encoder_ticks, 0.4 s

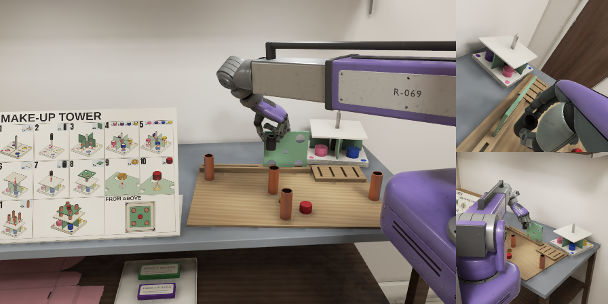R joints -34 85 186 -35 -100 130, 644 256 135, 18 -1 -98, -7 -100 0, 23, tips 15 30 121, 23 69 123, 7 68 122, -8 28 68, -16 29 59. Torso joints 695. Base. Camera -376 524 538, 91 -13 -39, -14 -99 -1
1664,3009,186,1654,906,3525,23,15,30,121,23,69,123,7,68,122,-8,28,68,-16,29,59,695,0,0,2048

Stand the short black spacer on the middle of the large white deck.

1738,3094,148,1616,944,3315,8,16,46,116,22,61,121,6,60,119,-9,28,63,-16,31,58,695,0,0,2048
